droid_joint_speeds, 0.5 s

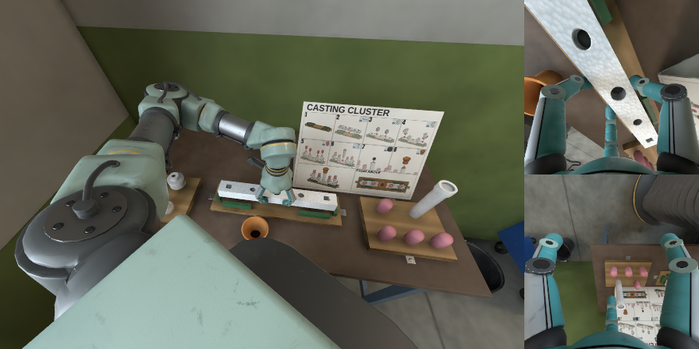R joints -24 134 20 117 -78 76 105, 400 -339 292, 0 0 -100, 0 100 0, 142, tips 0 -82 147, 71 41 147, -71 41 147. L joints 76 52 -93 130 -143 102 77, 387 227 74, 8 2 -100, 86 50 8, 56, tips 0 37 147, 30 -18 146, -30 -19 146. Torso joints 435. Base. Head 38 51. Camera 86 46 614, 49 39 -78, 62 -79 0

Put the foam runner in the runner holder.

[0.00, 0.00, 0.00, 0.00, 0.00, 0.00, 0.00, 0.00, 0.000, 0.000, 0.000, 0.000, 0.000, 0.000, 0.000, 0.000, 0.000, -0.01, 0.00, 0.00, 0.00, -0.01, -0.01, 0.00, 0.72, 0.000, 0.002, 0.000, 0.003, -0.003, 0.001, -0.003, -0.002, 0.000, 0.000, 0.000, 0.000, 0.000, 0.00, 0.00]
